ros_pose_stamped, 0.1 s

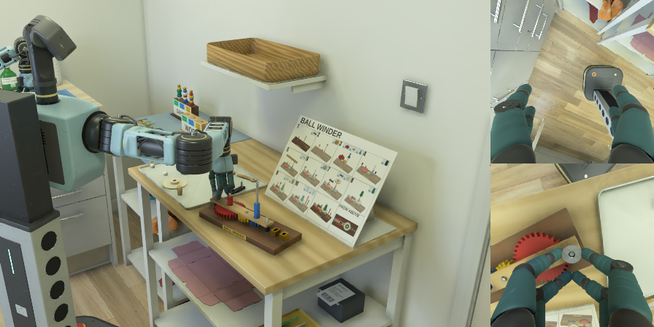R 325 -415 873, 0 -1 -100, 65 76 0, 22, tips 19 -19 131, 19 19 131, -19 6 127, -19 -7 127. L 301 370 1047, 0 0 -100, 0 -100 0, 112, tips 19 66 131, 19 -66 131, -19 -66 131, -19 66 131. Base. Camera -960 -1182 1620, 81 43 -40, 47 -88 0
right_pose: {position: {x: 0.3252, y: -0.4154, z: 0.8727}, orientation: {x: 0.348, y: 0.937, z: -0.002, w: 0.001}}
right_gripper: {position: 0.0219}
right_thumb: {thumb_x: 0.0189, thumb_y: -0.0194, thumb_z: 0.1314}
right_index: {index_x: 0.0186, index_y: 0.0187, index_z: 0.1310}
right_middle: {middle_x: -0.0186, middle_y: 0.0064, middle_z: 0.1272}
right_ring: {ring_x: -0.0186, ring_y: -0.0073, ring_z: 0.1274}
left_pose: {position: {x: 0.3014, y: 0.3699, z: 1.0465}, orientation: {x: -1.000, y: 0.000, z: 0.000, w: 0.000}}
left_gripper: {position: 0.1117}
left_thumb: {thumb_x: 0.0186, thumb_y: 0.0661, thumb_z: 0.1310}
left_index: {index_x: 0.0186, index_y: -0.0661, index_z: 0.1311}
left_middle: {middle_x: -0.0186, middle_y: -0.0661, middle_z: 0.1311}
left_ring: {ring_x: -0.0186, ring_y: 0.0661, ring_z: 0.1310}
base: {forward: 0.0000, left: 0.0000, turn_left: 0.000}

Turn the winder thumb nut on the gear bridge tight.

right_pose: {position: {x: 0.3268, y: -0.4150, z: 0.8723}, orientation: {x: 0.324, y: 0.946, z: -0.003, w: 0.001}}
right_gripper: {position: 0.0211}
right_thumb: {thumb_x: 0.0189, thumb_y: -0.0204, thumb_z: 0.1314}
right_index: {index_x: 0.0186, index_y: 0.0207, index_z: 0.1310}
right_middle: {middle_x: -0.0186, middle_y: 0.0084, middle_z: 0.1272}
right_ring: {ring_x: -0.0186, ring_y: -0.0093, ring_z: 0.1274}
left_pose: {position: {x: 0.3019, y: 0.3696, z: 1.0465}, orientation: {x: -1.000, y: 0.000, z: 0.000, w: 0.000}}
